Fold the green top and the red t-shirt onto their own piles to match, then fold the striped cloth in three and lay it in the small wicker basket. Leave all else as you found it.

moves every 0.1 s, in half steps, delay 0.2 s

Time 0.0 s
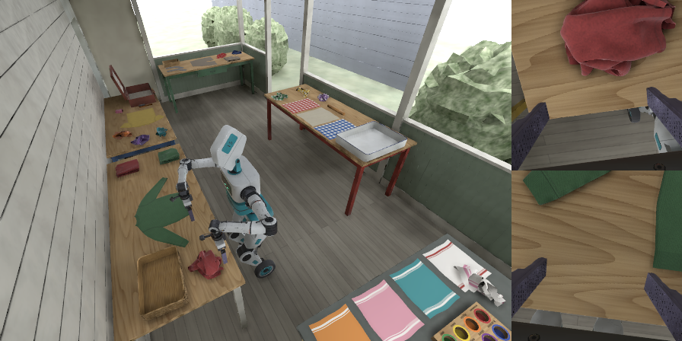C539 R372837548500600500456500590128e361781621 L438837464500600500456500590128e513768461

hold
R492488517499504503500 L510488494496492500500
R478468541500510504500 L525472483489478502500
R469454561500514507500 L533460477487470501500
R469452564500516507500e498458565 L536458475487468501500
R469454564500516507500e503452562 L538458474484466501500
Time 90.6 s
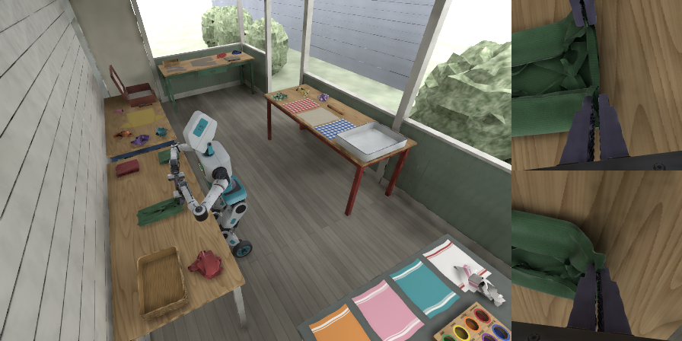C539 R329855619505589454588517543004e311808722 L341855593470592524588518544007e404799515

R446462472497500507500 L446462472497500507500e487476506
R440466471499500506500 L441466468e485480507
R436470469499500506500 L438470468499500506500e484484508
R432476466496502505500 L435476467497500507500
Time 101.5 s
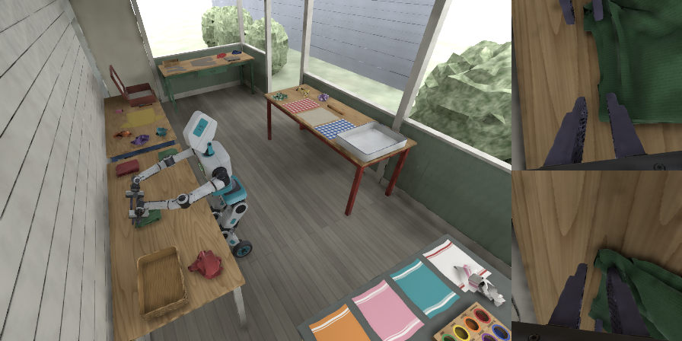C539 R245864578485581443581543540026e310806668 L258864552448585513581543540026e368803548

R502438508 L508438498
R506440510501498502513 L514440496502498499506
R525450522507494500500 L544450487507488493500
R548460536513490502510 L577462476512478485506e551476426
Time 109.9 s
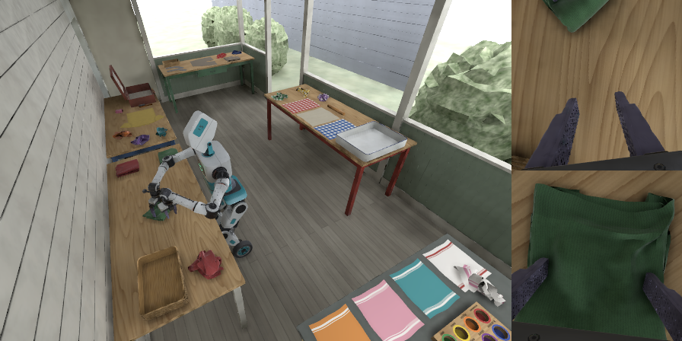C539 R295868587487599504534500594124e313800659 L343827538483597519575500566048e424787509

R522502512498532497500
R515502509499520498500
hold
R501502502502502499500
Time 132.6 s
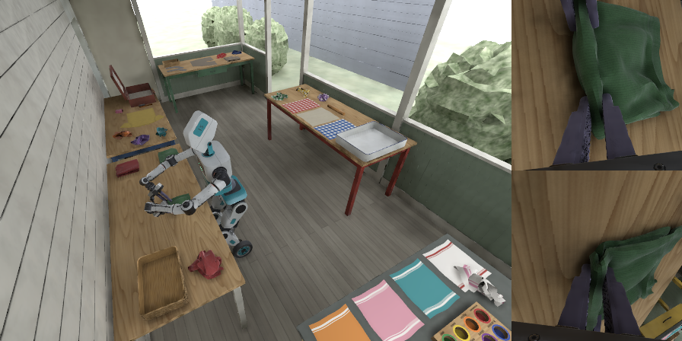C539 R311868608564575482575445537015e309816683 L324868584530579554575445537015e378809537

hold
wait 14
R502484503496500509500 L502484499494500509500
R503458505493500519500 L503458498489500516500
R506448506490500522500 L504448500488500522500
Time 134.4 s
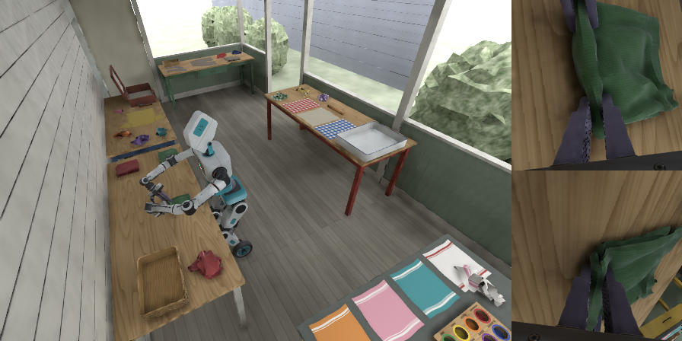C539 R312867608563575482575446537015e309816683 L324868584530579554575446537014e378809536

R508448505488500522500 L506448501490500522500
R508452505488500522500 L509450504489500521500
R510452505489500521500 L513454506489500521500e529468471
R514454508489500521500 L514454508491502520500e528466473
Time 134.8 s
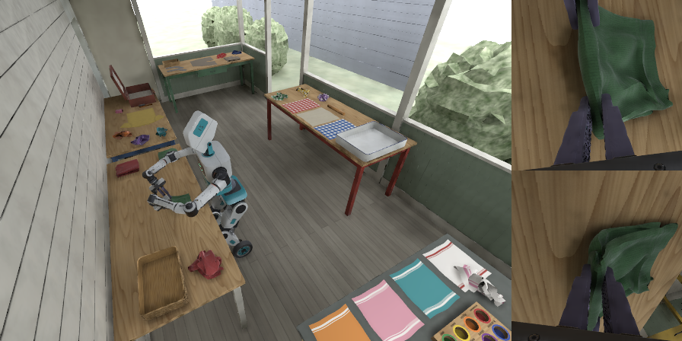C539 R313857609550583476583462540014e307813693 L326857584516587547583462542014e384804528

R516456507489500521500 L516458507491500520500
R517460508489498521500 L517460508489500521500
R520460509489498521500 L520460509490500522500
R522464512489500521500 L521462511489500521500
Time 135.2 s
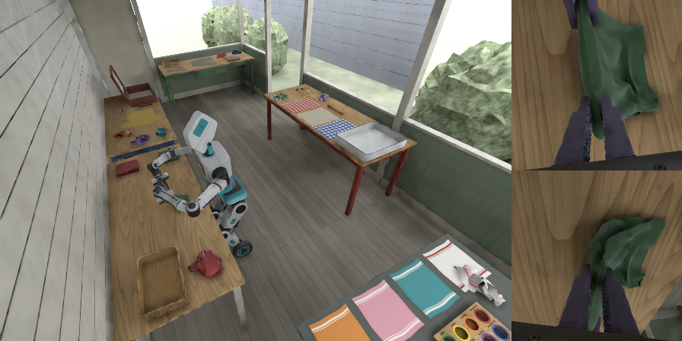C539 R316847610536588469588479543014e306809702 L329848586502592539587479544013e391797522

R523466511489500521500 L523466511489500521500
R524468513489500521500 L524468513489502521500
R526470515489500521500 L527470514491502520500
R528474515489500521500 L527474514491500520500
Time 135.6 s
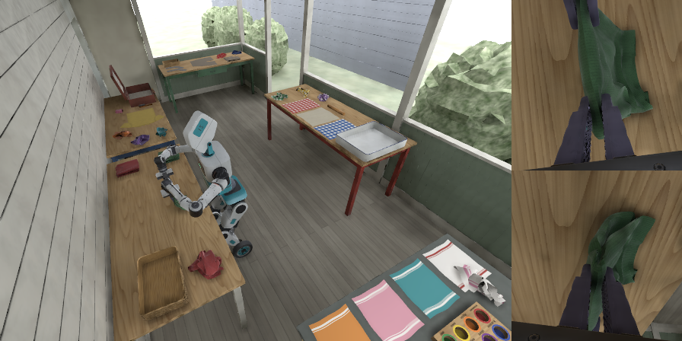C539 R321839613521590462590497544014e306805708 L334840588487594532589498545013e397792518

R530476514491500520500 L530476514491500520500
R530478514492500514500 L530478514492500514500
R530482514496498509500 L530482514495500510500
R529486517 L531486516
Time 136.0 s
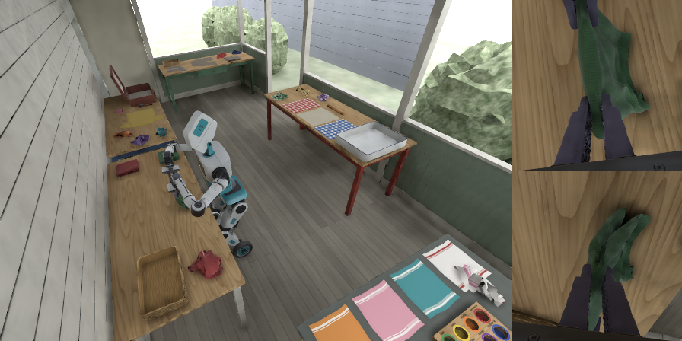C539 R328834616508589455589514543014e307802714 L340834591473593525589514544013e402789516

R530480514 L530482514
R519452507 L520452509
R507420503500500500500 L507420503e492452510
R500404500 L500404500e491442512
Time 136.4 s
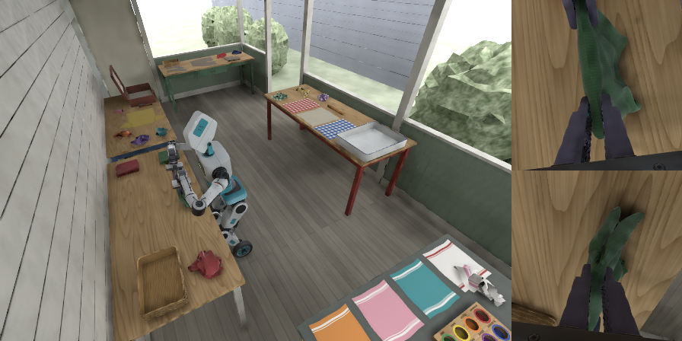C539 R334829619506589454588517544014e307800715 L346829595470592524588517544013e403786515

R500410500 L500410500
R500444500 L500444500
R500480500498500501500
hold
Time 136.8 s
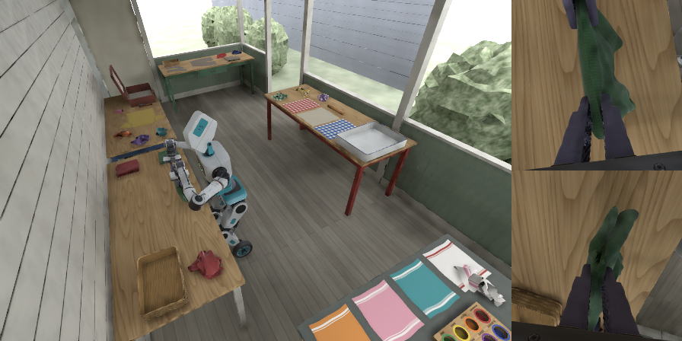C539 R334810619506589454589517543014e305789710 L347810595470592524588517544013e401776517

hold
L500500500
hold
R498502501
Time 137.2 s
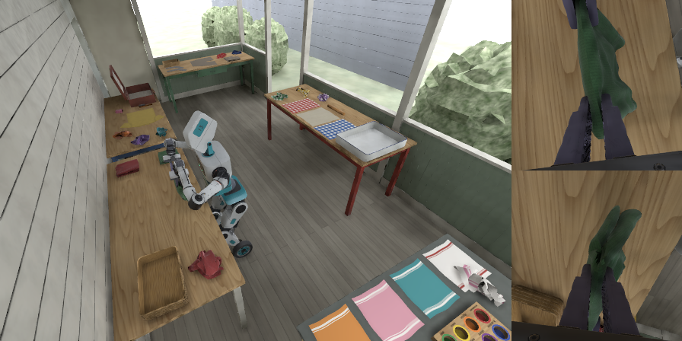C539 R334809619506589454588517543014e305788710 L347810595470592524588517544013e401775518

hold
hold
hold
hold
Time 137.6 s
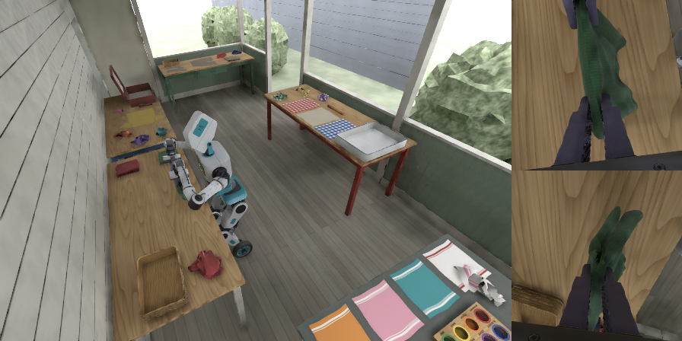C539 R334809619506589454588517543014e305788710 L347810595470592524588517544013e401775518

hold
hold
hold
hold
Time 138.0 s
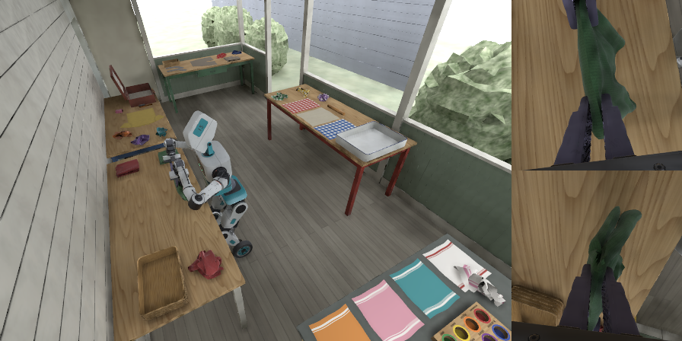C539 R334809619506589454588517543014e305788710 L347810595470592524588517544013e401775518

hold
hold
hold
hold
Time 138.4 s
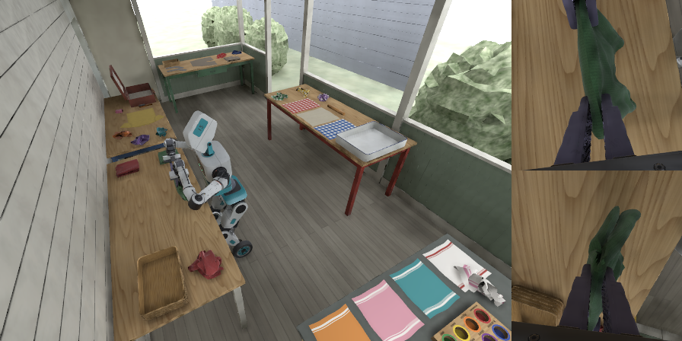C539 R334809619506589454588517543014e305788710 L347810595470592524588517544013e401775518

hold
hold
hold
hold
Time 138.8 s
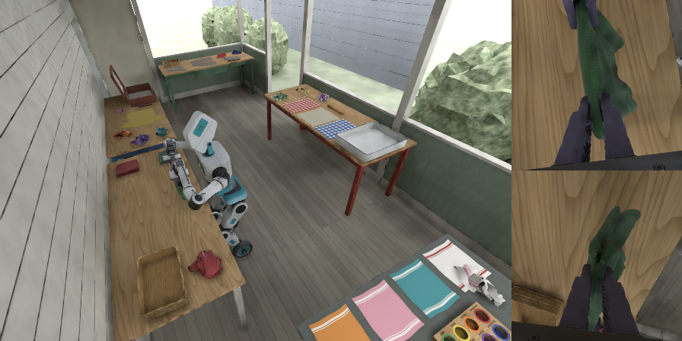C539 R334809619506589454588517543014e305788710 L347810595470592524588517544013e401775518

hold
hold
hold
hold
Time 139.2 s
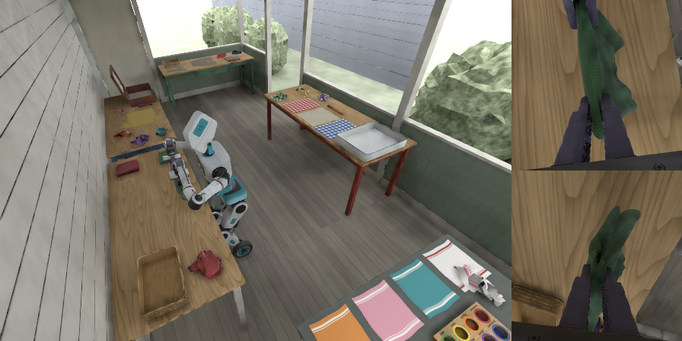C539 R334809619506589454588517543014e305788710 L347810595470592524588517544013e401775518

hold
hold
hold
hold
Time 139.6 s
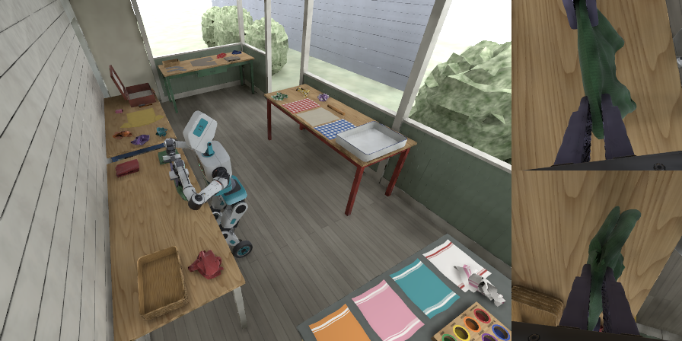C539 R334809619506589454588517543014e305788710 L347810595470592524588517544013e401775518

hold
B497500500
B487500500
R500500500 B473500500
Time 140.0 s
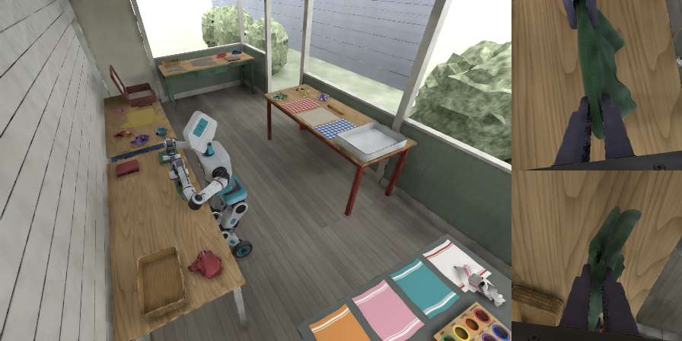C539 R334809619506589454588517543014e305788710 L347810595470592524588517544013e401775518

R504498502499500503500 B459500501
R504498502 B449500501
B443500501
B442500501
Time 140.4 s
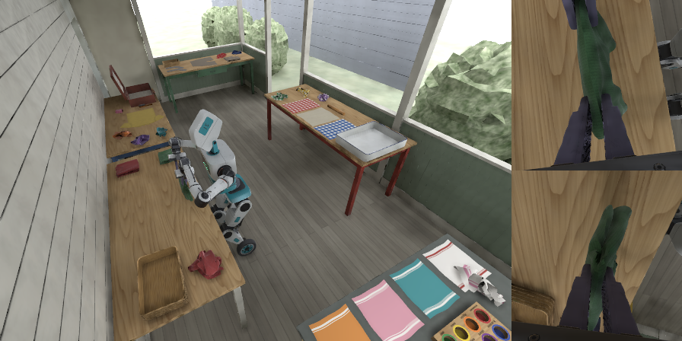C539 R346810625506589454588517544014e314788714 L358810600471592524588517544013e410775522

B445500501
B453500501
B465500501
B479500500
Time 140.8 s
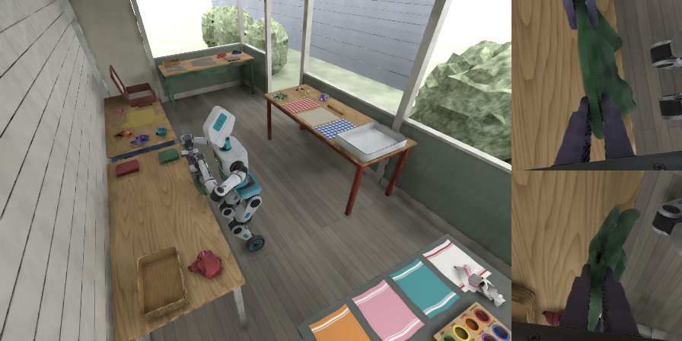C539 R370809637505589454588518544014e341788727 L383809612470592524588517544013e438775535

hold
B500500496
B502500489
B501500482
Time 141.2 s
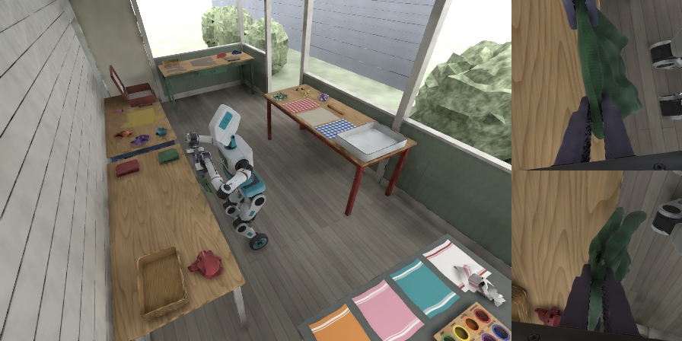C539 R375810640505589454588517543014e346788730 L387810615470592524588517544013e442775538

B500500475
B499500469
B499500462
B499500456
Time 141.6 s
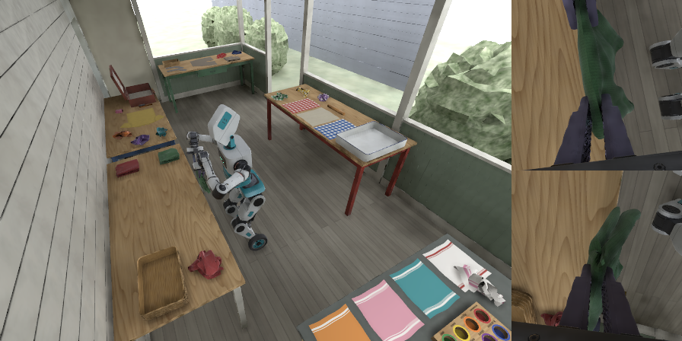C539 R373810644503589454591517538014e349788735 L384810619472592526591517539013e436775539

B500500450
B500500445
R499500503500502500500 L498500501 B500500440
B500500436
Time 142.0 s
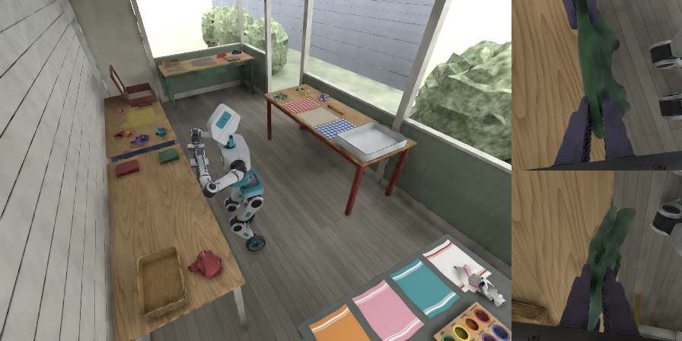C539 R371810657496589454595517526014e359788749 L379810630475592529595517526013e420775543

B500500431
B500500427
B500500424
B500500422
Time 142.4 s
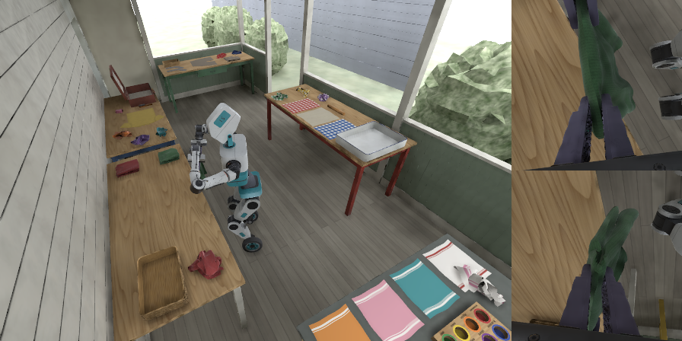C539 R371810675487589456598517506014e377788767 L373810647482592534598517506013e397775553

B500500419
B500500417
B500500416
B500500416
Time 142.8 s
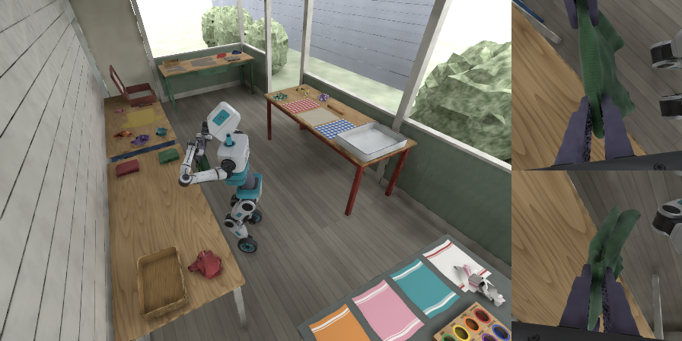C539 R376810696477589460597517482014e403788784 L371810669490592537597517483013e372775571

B500500416
B500500417
B500500418
B500500419
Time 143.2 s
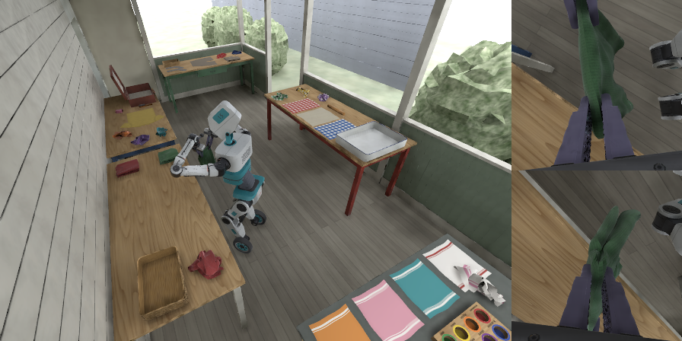C539 R386810716467589467589517458014e435788794 L375810691500592538589517459013e351775597

B500500421
B500500424
B500500428
B500500432
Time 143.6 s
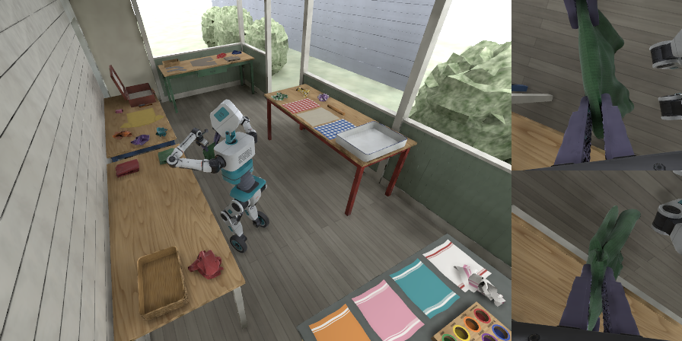C539 R403810734459589477574517435014e475788796 L385810713510592537575517436013e335775633

B500500436
B500500440
B500500446
B500500451
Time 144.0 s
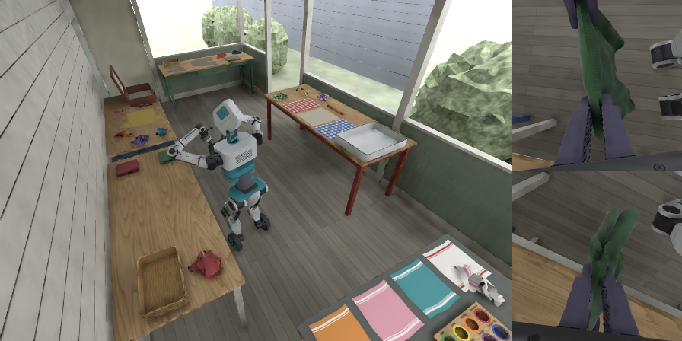C539 R416810743456589485562517423014e494788792 L394810725517592534563517424013e331775652

B500500457
B500500463
B500500470
R497500499 L499500498 B500500476
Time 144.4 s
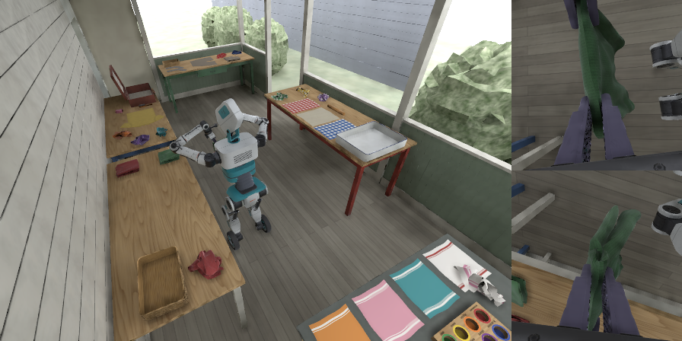C539 R428810749454589492549517415014e516788784 L404810735522592532550517415013e331775675

B500500483
L499500498 B500500490
hold
B504500499
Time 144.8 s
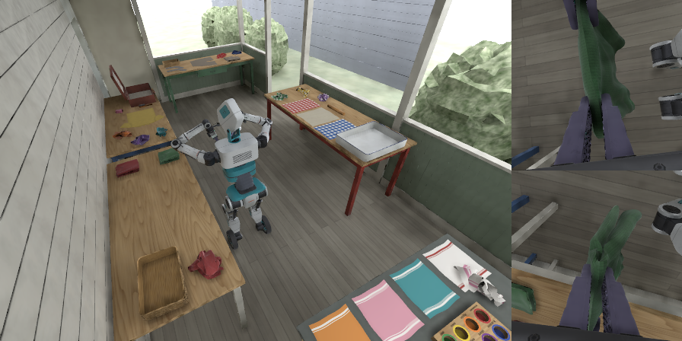C539 R432810750454589494545517412014e522788781 L408810738523592530545517413013e331775682

B510500500
B516500500
B522500500
B529500500
